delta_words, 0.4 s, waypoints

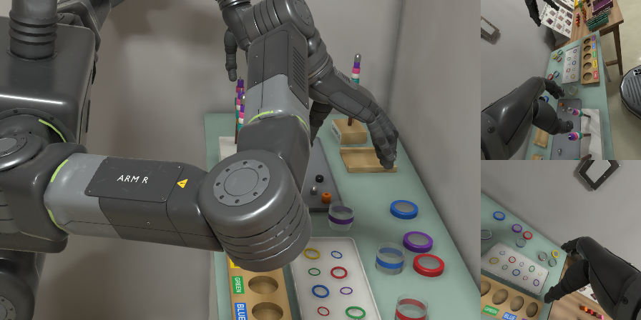R 165 529 987, 0 100 0, 100 0 7, 96, tips 15 -12 123, 21 106 124, 4 106 125, -13 107 122, -28 104 102. L 32 588 1366, 2 100 1, -57 1 83, 57, tips 15 -10 125, 23 -81 126, 6 -84 126, -10 -41 66, -21 -39 59. Base. Camera 1584, 2 48 88, 100 -4 0

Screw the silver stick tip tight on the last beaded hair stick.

R right 0 L down 1 ccw 18 close 29t500484500i500513500m500517500r500500500l500500500 B500500500
